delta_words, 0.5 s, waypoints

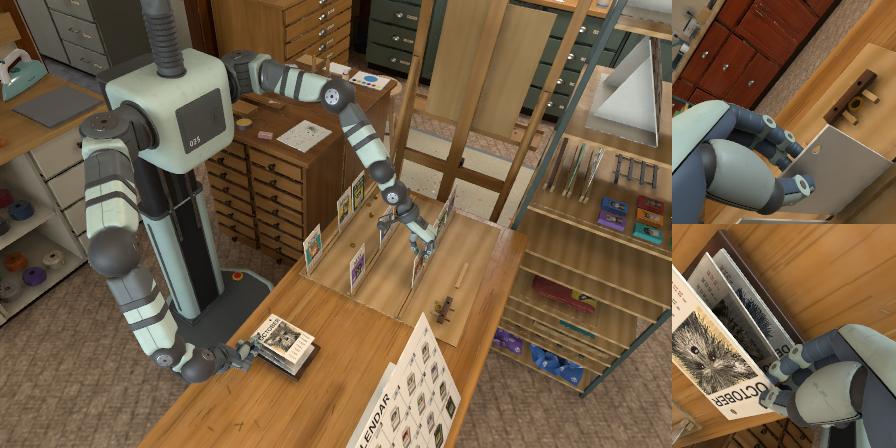R -156 970 559, 49 13 86, -4 99 -13, 0, tips 13 36 104, 20 45 105, 5 45 105, -8 29 53. L 283 917 816, 9 100 -5, -87 10 48, 11, tips 13 -27 105, 20 -53 105, 6 -47 106, -9 -34 55. Base. Camera 1048, 3 71 71, 100 -4 0

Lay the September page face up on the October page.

R down 5 away 3t502519491i498491497m500490495r500500500 L right 0 close 11t500496499i500509500m500506499r500500500 B500500500
